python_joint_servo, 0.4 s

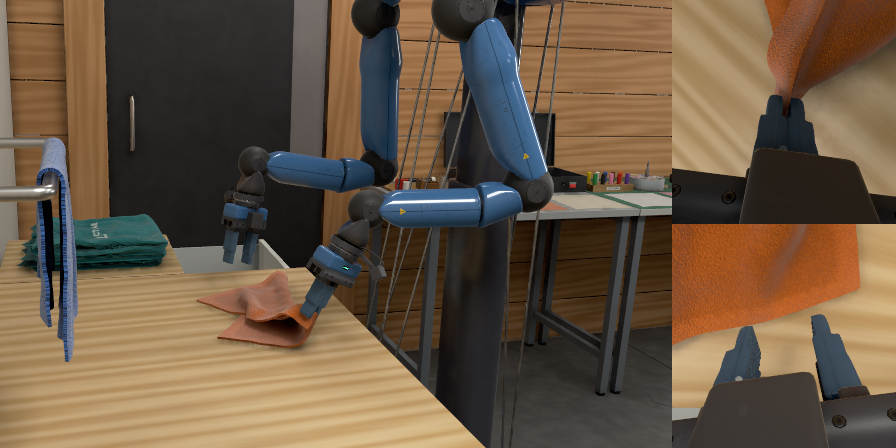R joints -5 -11 110 4 -89 -111, 408 -171 886, 18 9 -98, 88 44 20, 44. L joints -11 -32 120 -5 -60 -53, 340 184 878, 47 -1 -88, -80 -43 -42, 4. Torso joints 787. Base. Camera 765 1517 1384, -32 -92 -23, -95 32 4
right.servo_j([-0.087, -0.185, 1.926, 0.072, -1.552, -1.939])
right.gripper.move(0.044)
left.servo_j([-0.188, -0.552, 2.089, -0.089, -1.050, -0.919])
left.gripper.move(0.004)
torso.move(0.787)
base.move(0.000, 0.000, 0.000)

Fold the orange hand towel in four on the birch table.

right.servo_j([-0.181, 0.045, 1.616, 0.014, -1.626, -1.928])
left.servo_j([-0.188, -0.553, 2.088, -0.090, -1.047, -0.917])
left.gripper.move(0.000)
